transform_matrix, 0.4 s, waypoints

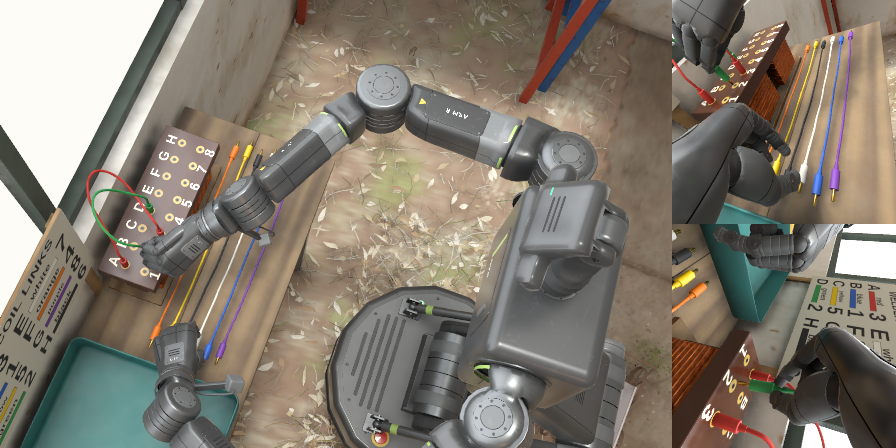R 658 103 183, 79 -2 -61, 3 100 0, 0, tips 15 36 124, 17 54 125, 7 44 67, -10 41 59, -21 41 54. L 527 217 95, -10 -23 -97, -55 83 -14, 9, tips 15 -31 124, 16 -65 126, 7 -44 74, -10 -40 66, -21 -39 59. Base. Camera 341 439 1509, 1 -35 -94, -94 -32 10
right matrix: -0.606 0.033 0.795 0.658 0.024 0.999 -0.023 0.103 -0.795 0.005 -0.607 0.183; gripper: 0.000; thumb: 0.015 0.036 0.124; index: 0.017 0.054 0.125; middle: 0.007 0.044 0.067; ring: -0.010 0.041 0.059; little: -0.021 0.041 0.054
left matrix: -0.831 -0.547 -0.101 0.527 -0.515 0.826 -0.229 0.217 0.209 -0.139 -0.968 0.095; gripper: 0.009; thumb: 0.015 -0.031 0.124; index: 0.016 -0.065 0.126; middle: 0.007 -0.044 0.074; ring: -0.010 -0.040 0.066; little: -0.021 -0.039 0.059
base: 0.000 0.000 0.000

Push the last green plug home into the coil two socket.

right matrix: -0.603 0.033 0.797 0.659 0.076 0.997 0.016 0.097 -0.794 0.070 -0.604 0.182; thumb: 0.015 0.040 0.123; index: 0.017 0.050 0.123; middle: 0.007 0.044 0.066; ring: -0.010 0.042 0.059; little: -0.021 0.041 0.053
left matrix: -0.831 -0.549 -0.095 0.526 -0.518 0.824 -0.231 0.217 0.205 -0.143 -0.968 0.095; index: 0.015 -0.066 0.126; middle: 0.007 -0.044 0.075
